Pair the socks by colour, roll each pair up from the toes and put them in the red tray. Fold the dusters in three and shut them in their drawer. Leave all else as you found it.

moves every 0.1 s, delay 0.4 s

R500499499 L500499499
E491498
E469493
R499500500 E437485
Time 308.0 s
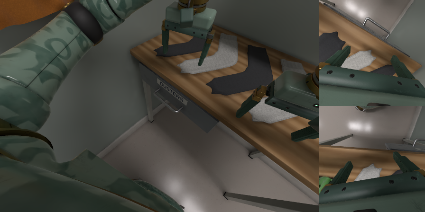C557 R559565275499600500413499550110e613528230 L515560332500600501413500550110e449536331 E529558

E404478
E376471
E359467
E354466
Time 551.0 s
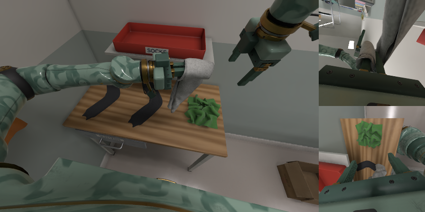C554 R557560324499598521504521402084e606496260 L525554322600497505495495600009e399556307 E511554

L500499500543498503500
L500499500542499503500
L500499500538499503500
L500500499532499502500
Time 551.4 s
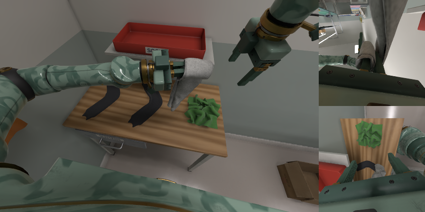C554 R557560324499598521504521402084e606496260 L525554322600497506493456590009e399556308 E511554

L500500499519499501500
hold
hold
hold
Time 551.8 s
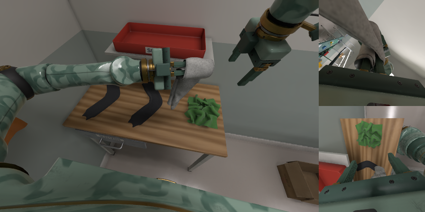C554 R557560324499598521504521402084e606496260 L525554322600497506494414550009e399556308 E511554

hold
hold
L499499500
hold
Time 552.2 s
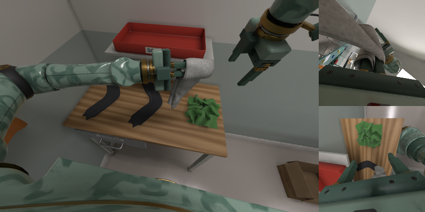C554 R557560324499598521504521402084e606496260 L525554322600497506495409540009e399556308 E511554

L500499500
hold
hold
hold
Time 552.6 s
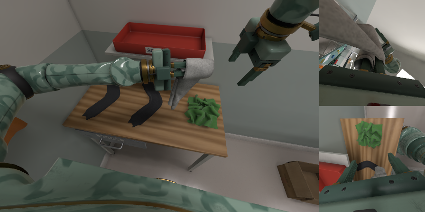C554 R557560324499598521504521402084e606496260 L525554322600497506494409541009e398556308 E511554

L502504498502501502500
L505509498503502505500
L506513499503503507500
L506514499503502508500
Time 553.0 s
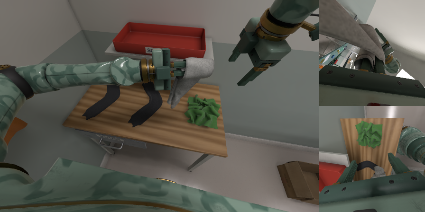C554 R557560324499598521504521402084e606496260 L525554322600497506494409541009e399556308 E511554

L504515501504501509500
L502515503505501509500
L500516504505502509500
L499516505505501510500
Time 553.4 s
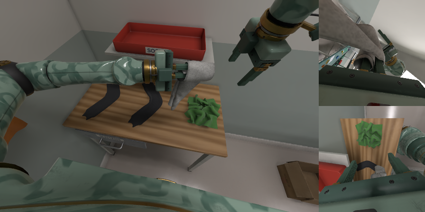C554 R557560324499598521504521402084e606496260 L527558322600504503502407537009e401551310 E511554

L498516507505500510500
L496515509505500509500
L495514509504500509500
L494511509504500508500
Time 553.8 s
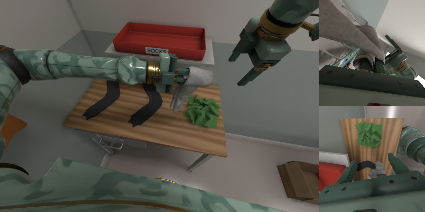C554 R557560324499598521504521402084e606496261 L528565323599516502515406531009e403542313 E511554

L496506505
L498502502501499502500
hold
L500499499
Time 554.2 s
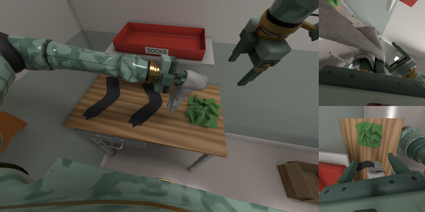C554 R557560324499598521504521402084e606496260 L526571327596529504527407524009e405535314 E511554

hold
hold
hold
hold
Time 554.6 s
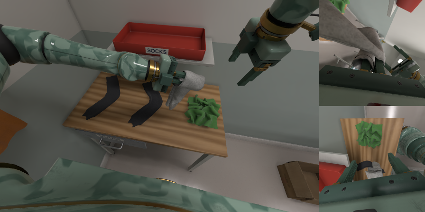C554 R557560324499598521504521402084e606496260 L526572328595531505529407523009e406532314 E511554

L500500499501501500500
L500500499509504501500
L500500500519506501500
L500499500528509501500
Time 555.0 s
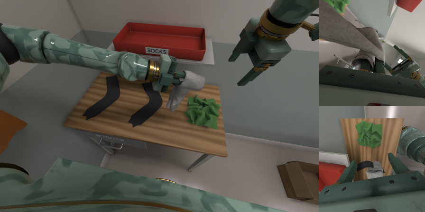C554 R557560324499598521504521402084e606496260 L526572328595531505529407523009e406532314 E511554

L500499499534511502509
L499499500536512502500
L500499499537513502500e497513499
L500500500537513502500e495518498
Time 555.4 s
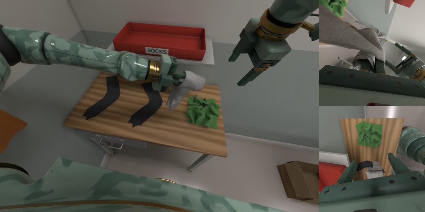C554 R557560324499598521504521402084e606496260 L526572328595531505531405503009e406533314 E511554

L500500500537512502500
L500499500537512502500e498506499
L500499499536512502500
L499500499531510501500e498505499
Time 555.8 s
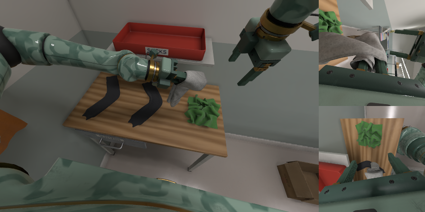C554 R557560324499598521504521402084e606496260 L526572327595531504529419449017e405536314 E511554

L500499499524508501500
L500500499513505501500e501502500
hold
hold
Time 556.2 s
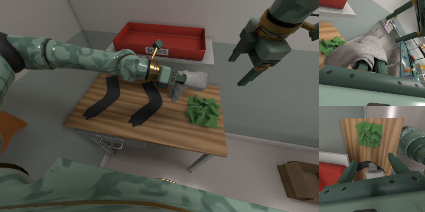C554 R557560324499598521504521402084e606496260 L526572328595532505519457411017e404538314 E511554

L500499500500500500500
hold
hold
hold
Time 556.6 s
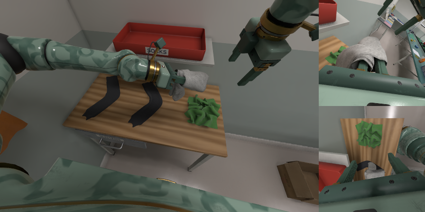C554 R557560324499598521504521402084e606496261 L526572328595532504513473405017e404538314 E511554

hold
hold
hold
hold
